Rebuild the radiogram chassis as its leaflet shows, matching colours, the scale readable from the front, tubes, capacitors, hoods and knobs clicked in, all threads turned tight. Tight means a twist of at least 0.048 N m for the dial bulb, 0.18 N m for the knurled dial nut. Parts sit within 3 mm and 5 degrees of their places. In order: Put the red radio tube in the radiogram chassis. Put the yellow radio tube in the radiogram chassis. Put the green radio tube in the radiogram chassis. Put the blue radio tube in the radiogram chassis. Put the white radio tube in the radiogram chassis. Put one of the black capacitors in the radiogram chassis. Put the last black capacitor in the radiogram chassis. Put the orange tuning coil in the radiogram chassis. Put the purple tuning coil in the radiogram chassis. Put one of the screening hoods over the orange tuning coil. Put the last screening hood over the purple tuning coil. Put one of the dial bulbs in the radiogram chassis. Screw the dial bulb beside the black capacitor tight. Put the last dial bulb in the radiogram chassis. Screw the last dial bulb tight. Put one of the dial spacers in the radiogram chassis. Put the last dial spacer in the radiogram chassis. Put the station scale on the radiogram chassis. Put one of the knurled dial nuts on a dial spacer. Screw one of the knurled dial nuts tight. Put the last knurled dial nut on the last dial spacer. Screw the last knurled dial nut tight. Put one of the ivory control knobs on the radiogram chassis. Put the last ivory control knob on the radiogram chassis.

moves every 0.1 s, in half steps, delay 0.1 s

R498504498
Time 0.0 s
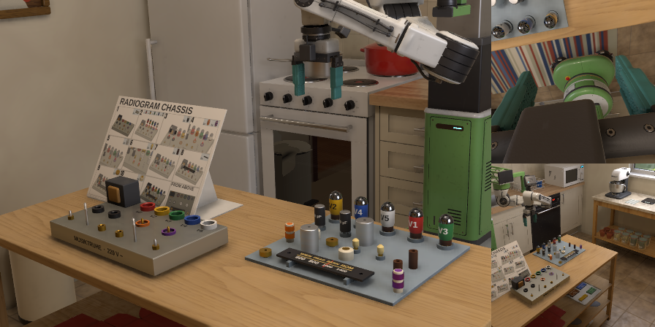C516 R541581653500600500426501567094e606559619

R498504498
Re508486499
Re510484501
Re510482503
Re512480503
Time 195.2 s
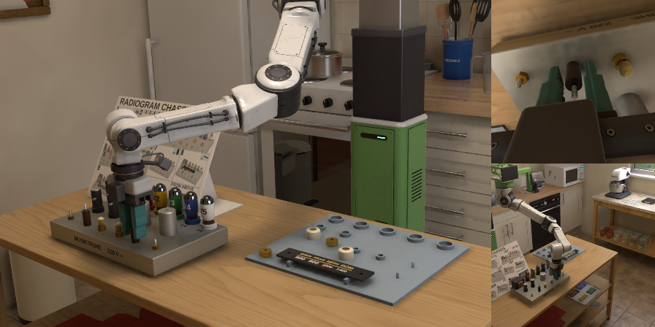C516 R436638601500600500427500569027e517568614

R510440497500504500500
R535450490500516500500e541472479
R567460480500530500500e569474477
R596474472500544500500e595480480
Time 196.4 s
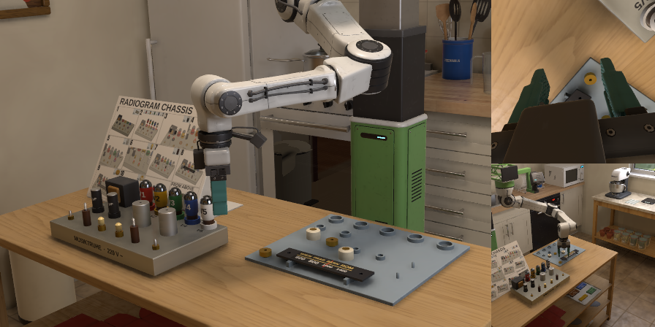C516 R489624585500600500503500600062e570558613

R622518466500556500500e586480534
R620522466500554500500
R618526466500554498500
R612532469500552498500
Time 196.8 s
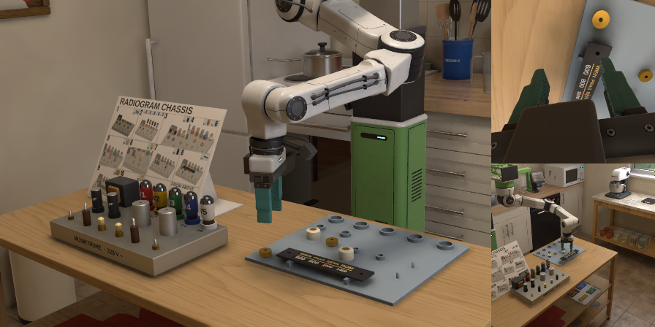C516 R514628578500600500541500591062e586555621

R600538469498546500500
R573542479500534500500
R541538487500520500500
R518526495500510500500
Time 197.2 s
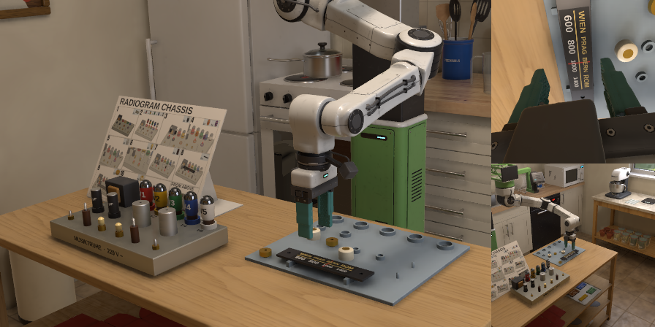C516 R533635573500600501565500576062e592557626

hold
hold
hold
hold
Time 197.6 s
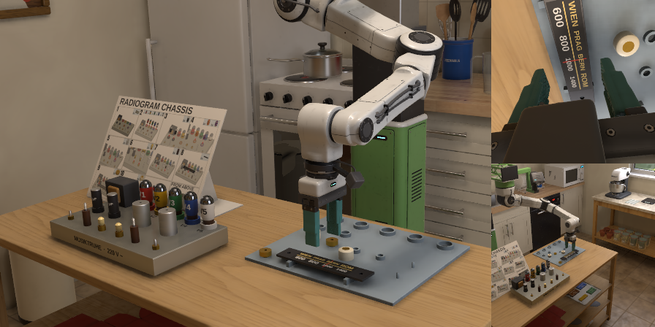C516 R534637572500600500567500574062e593558626

hold
R498500500
hold
R498502502
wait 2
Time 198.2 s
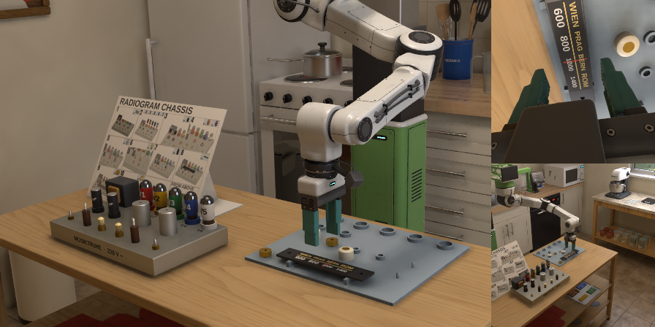C516 R534637573500600500567500574062e593558626

hold
R500520500
R500538500e494510500
R500552502e490516501
R500554502
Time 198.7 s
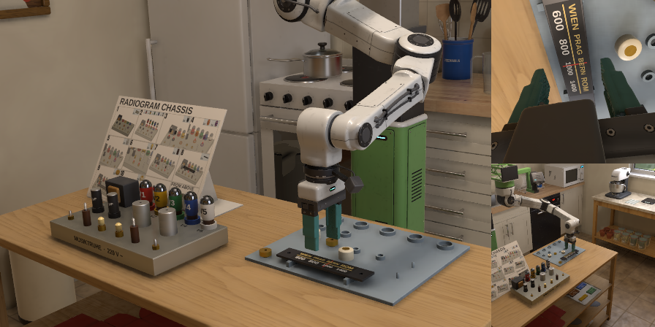C516 R534643573500600500567500574062e591560626

R500552502
R502542500498502500475
R500528500
R500514500500500500500
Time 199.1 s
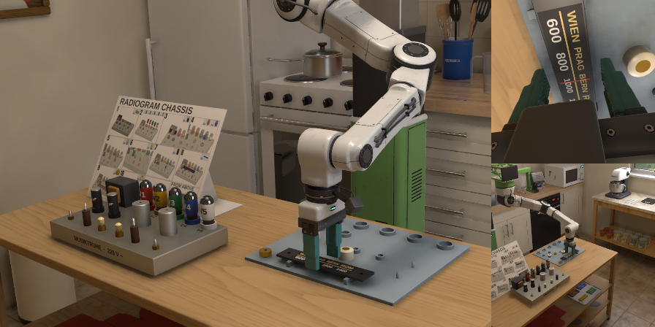C516 R534651573500600500568500574062e589565627

hold
hold
hold
hold
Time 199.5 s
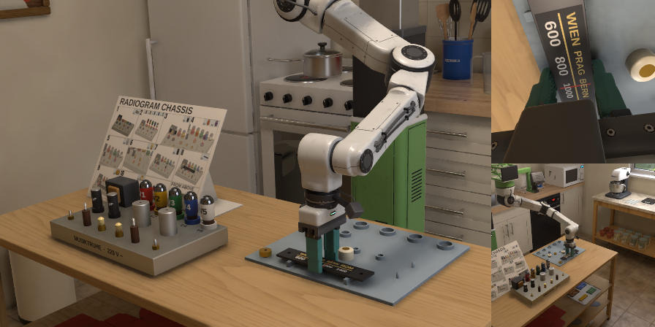C516 R534652573500600500568500574043e589565627

hold
R500500500500500500492
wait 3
R500478500
R496452502
R477430510
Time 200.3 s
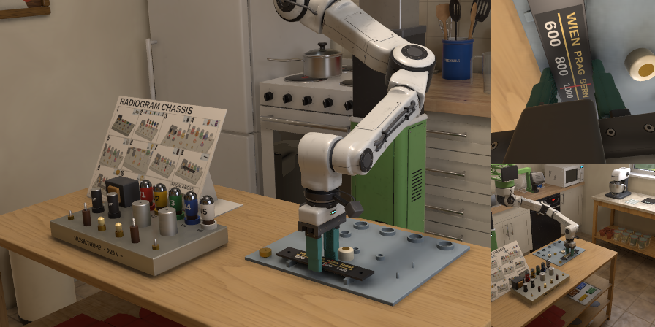C516 R533647573500600500568500574043e590563627

R451422519e501456478
R424424529
R406434536
R392448539
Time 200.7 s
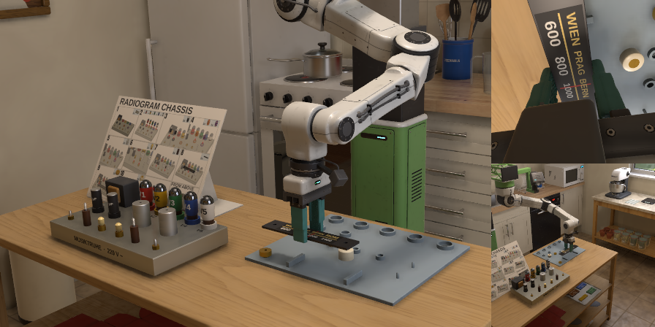C516 R522633577500600500567500574043e588556622

R388458541
R387464543e431488456
R385470544e423488457
R383474544e415490459
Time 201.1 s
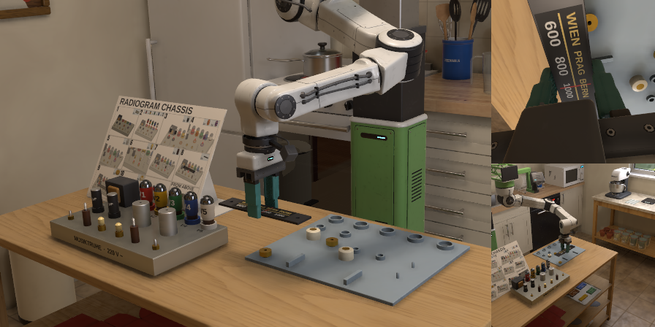C516 R496623587500600500567500574043e574554613

R383480544e407494464
R383484544e402496468
R383486544e396498475
R383490546500502500500e393498481
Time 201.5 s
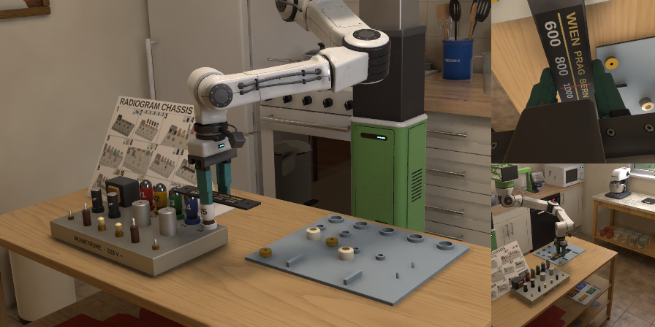C516 R472619596500600500567500574043e553553607

R383492546e389498487
R381498546e383496494
R381500544
R383506544
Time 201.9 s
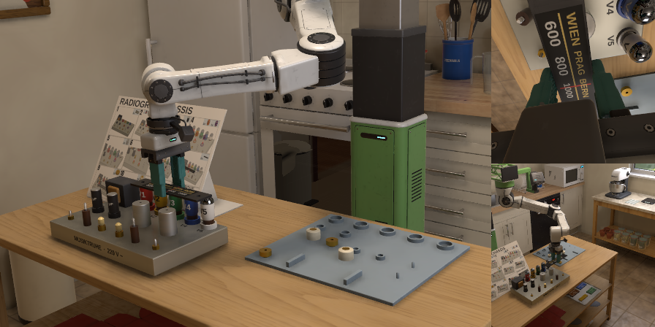C516 R447618606501600500568499573043e529553605

R385514544
R390526541
R402536536e404506532
R434542526
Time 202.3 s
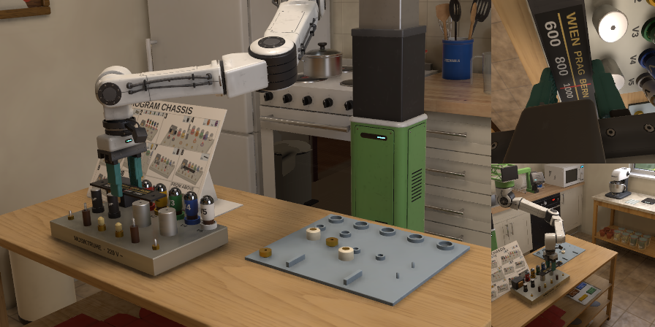C516 R427622613501600500568499573043e506555611

R465540514
R486528503
hold
R500502500
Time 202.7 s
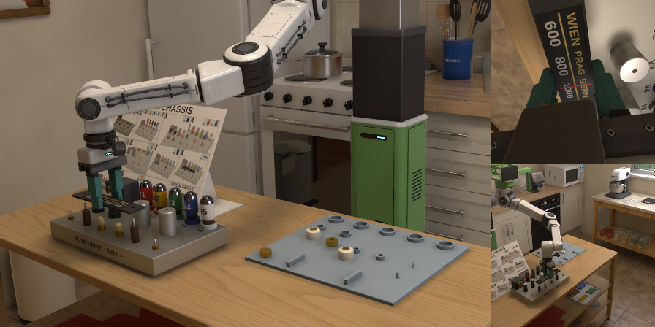C516 R419628616500600500568500573043e501557614

hold
hold
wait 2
R502502500
hold
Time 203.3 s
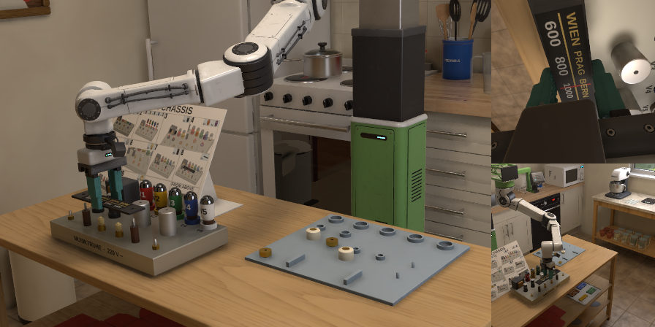C516 R420628616500600500568500573043e501557614

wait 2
R500504500
R500508500
R500512500
R500514502
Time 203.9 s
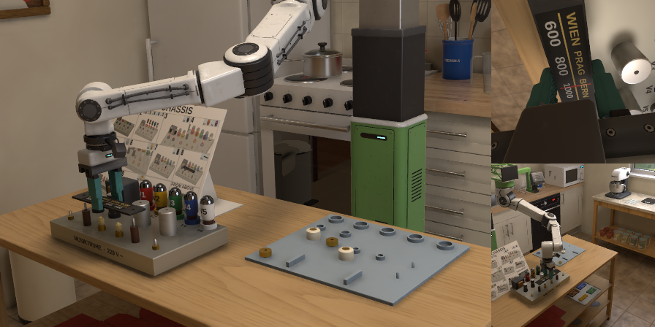C516 R420629616500600500568500573043e501558614

R500514502
R500512500
R500512500
R500514500
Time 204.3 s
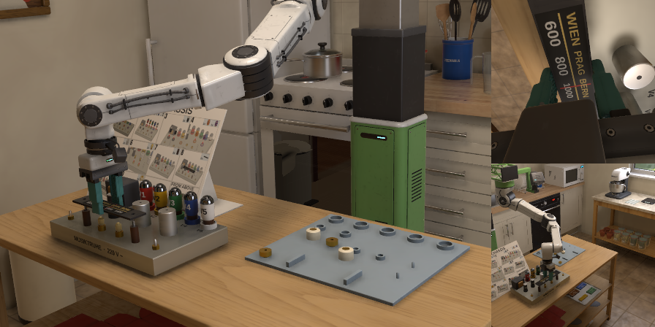C516 R420632616500600500568500573043e501559615

R500514500
R500514500
R500514500
R500514500
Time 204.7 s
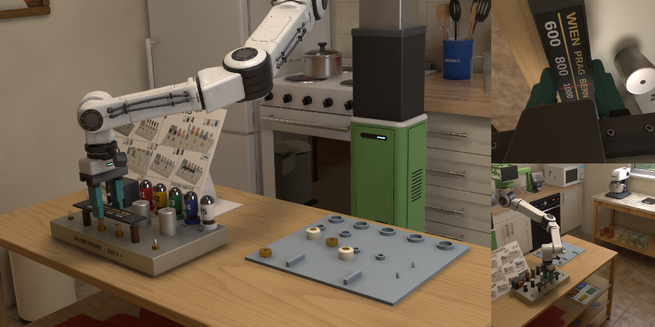C516 R420634616500600500568500573043e501561616

R500512500
R500512500
R502510500
hold
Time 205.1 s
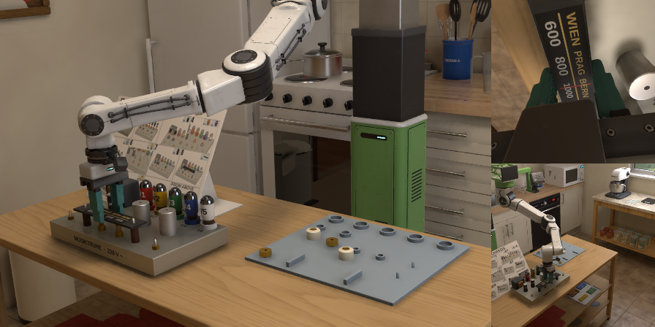C516 R420637616500600500568500573043e501562616

hold
R500502500
hold
R500502500500500500515
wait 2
R500502500500502500500
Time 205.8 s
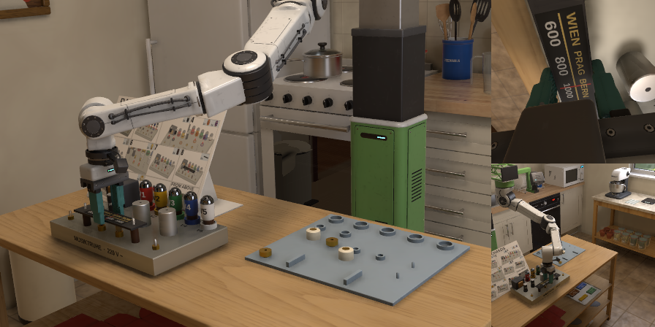C516 R420637616500600500568500573046e501562616

hold
hold
R500498500
R502478500500498500500
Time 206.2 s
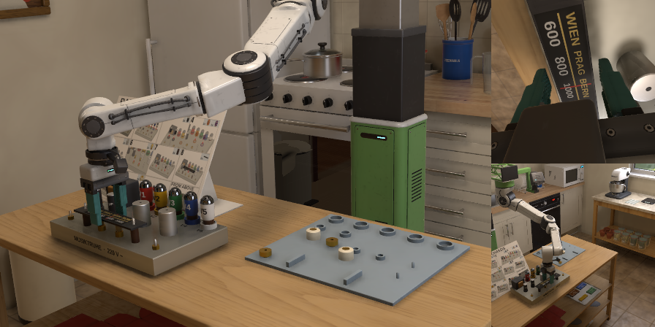C516 R420637616500600500569500573058e501562616

R506456500500494500484e509472483
R528440492500484500500e532466472
R557438486500472500500
R589446478500458500500
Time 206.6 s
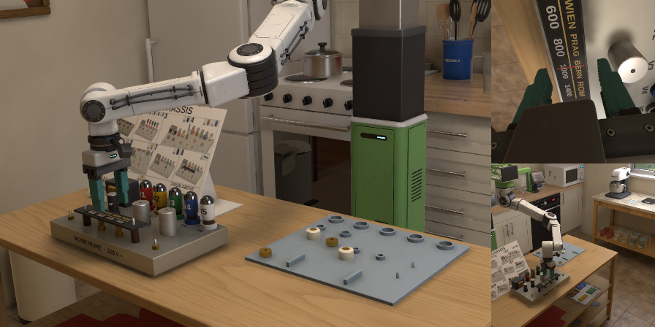C516 R428624614500600500557500582042e508557611

R606458473500446500500
R618472470502440498500e619496476
R622484470502438498500e621500486
R624496470502438500500e622508498
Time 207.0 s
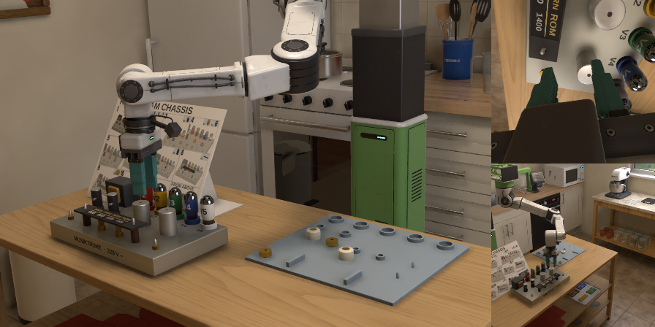C516 R449618609500600500524500597042e531557606

R624504470500438500500
R622512468500438498500
R620520470502438498500
R618530470502440500500e611520535
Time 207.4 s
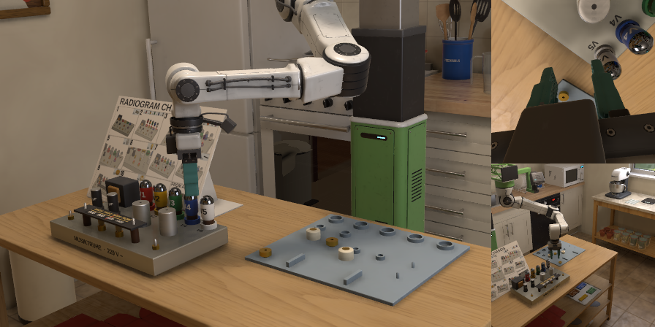C516 R474620602500600500479500598042e556561610

R616540470500442500500
R610554473500444498500
R601568475500448498500
R581584481500460500500
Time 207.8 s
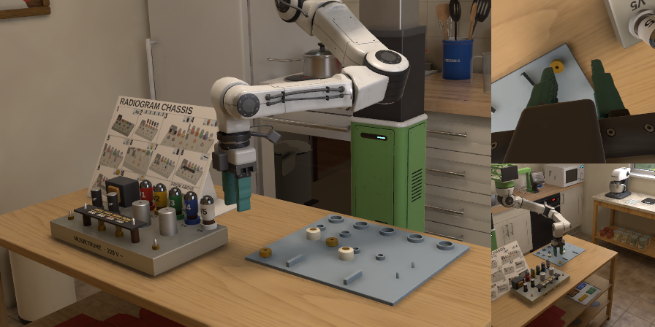C516 R497631596500600500443500582042e576568620

R561590484500470500500
R536578492500482500500e514526527
R516558497
R504532498
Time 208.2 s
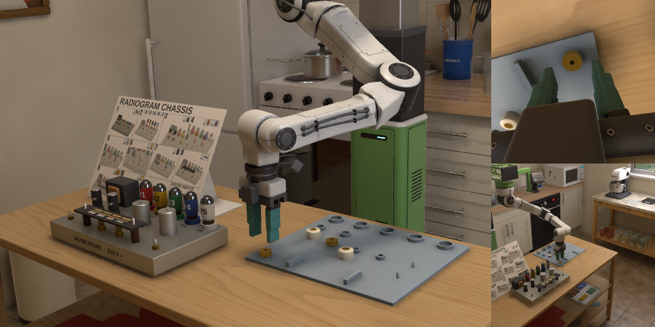C516 R506647594500600500431500573042e580574627

R500514500500500500500
hold
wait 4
R498500500
hold
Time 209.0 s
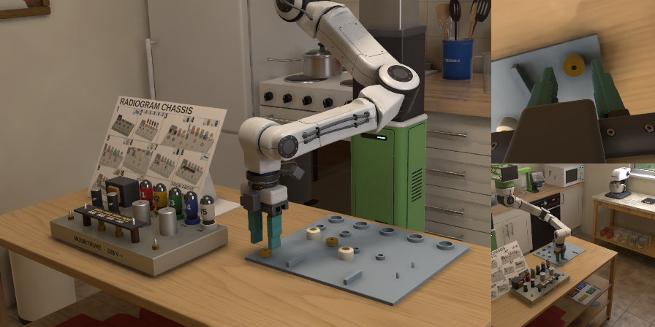C516 R506647594500600500431500572042e580575628

hold
hold
R498512500
R498524500
R498530502
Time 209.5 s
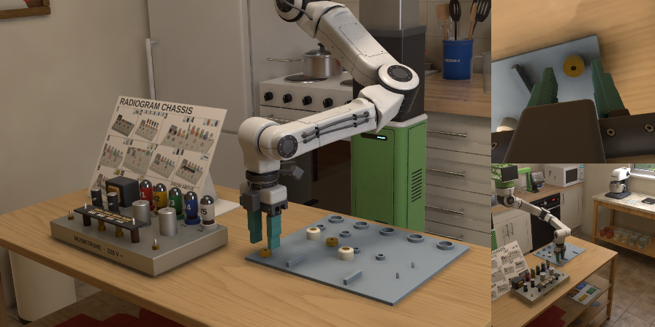C516 R505649594500600500431500572042e579576628

R500528500500500498480
R500520500
hold
hold
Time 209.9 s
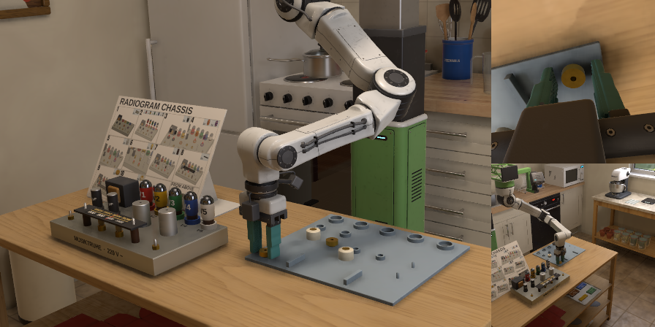C516 R505653594501600500431500572042e578578628

hold
R500502500
hold
hold
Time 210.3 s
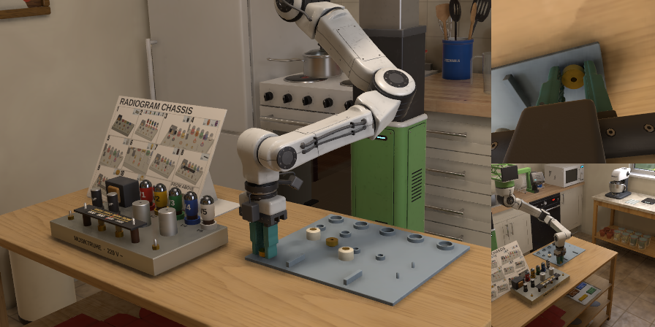C516 R505653594500600500431500572026e578578628

R500502500500500502494
hold
hold
R498478502500498498500
R492452503500496498500
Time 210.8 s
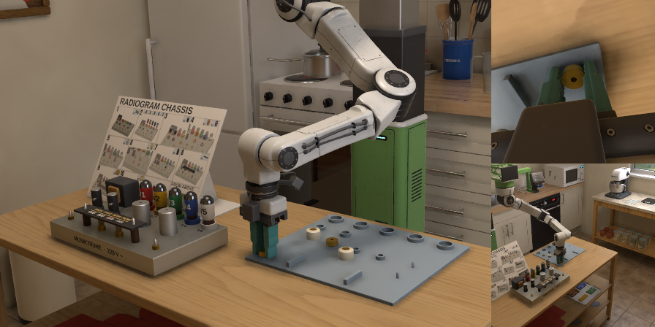C516 R505653594500600500431500572026e579577628

R474424508500486500500
R455410515500476500500e482474471
R430410527500462500500e459480463
R410422534500452500500e435492462
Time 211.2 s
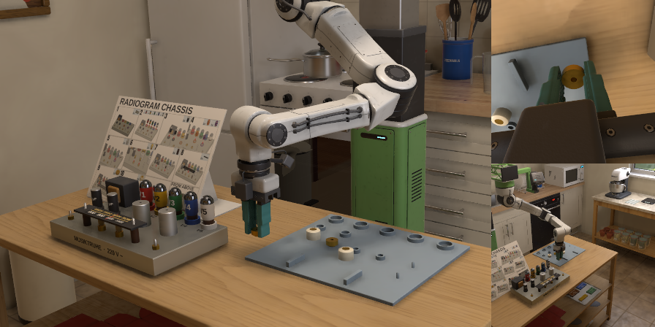C516 R498636597500600500422500563026e575573623

R398436537500446500500e418504465
R392446539500442500500e404506468
R388458541500438500500e396506471
R384466542500438500500e394484467
